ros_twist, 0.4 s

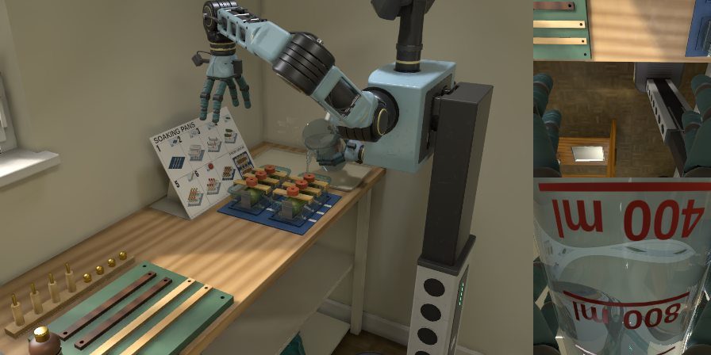R 428 -318 149, 100 5 3, -1 72 -69, 111, tips 19 -60 130, 19 67 129, -19 69 129, -19 -63 131. L 386 338 465, 0 0 -100, 0 -100 0, 112, tips 19 66 131, 19 -66 131, -19 -66 131, -19 66 131. Base. Camera -353 1304 824, 50 -77 -41, -84 -54 -2

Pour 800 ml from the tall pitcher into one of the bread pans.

right_twist: {linear: {x: 0.000, y: -0.001, z: -0.005}, angular: {x: -0.09, y: 0.00, z: 0.00}}
right_gripper: {position: 0.096}
right_thumb: {thumb_x: 0.000, thumb_y: 0.023, thumb_z: -0.003}
right_index: {index_x: 0.000, index_y: -0.034, index_z: -0.007}
right_middle: {middle_x: 0.000, middle_y: -0.038, middle_z: -0.007}
right_ring: {ring_x: 0.000, ring_y: 0.037, ring_z: -0.009}
left_twist: {linear: {x: 0.000, y: 0.000, z: 0.000}, angular: {x: 0.00, y: 0.00, z: 0.00}}
left_gripper: {position: 0.112}
left_thumb: {thumb_x: 0.000, thumb_y: 0.000, thumb_z: 0.000}
left_index: {index_x: 0.000, index_y: 0.000, index_z: 0.000}
left_middle: {middle_x: 0.000, middle_y: 0.000, middle_z: 0.000}
left_ring: {ring_x: 0.000, ring_y: 0.000, ring_z: 0.000}
cmd_vel: {linear: {x: 0.000, y: 0.000}, angular: {z: 0.000}}
